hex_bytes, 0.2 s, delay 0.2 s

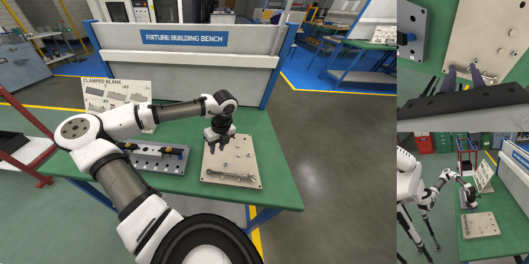R 78 441 349, 0 100 0, 91 0 42, 33. Base. Head 8 44. Camera 549, 0 70 72, 100 0 0

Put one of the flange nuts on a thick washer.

7D48609317EF7F780DB33800800800800800
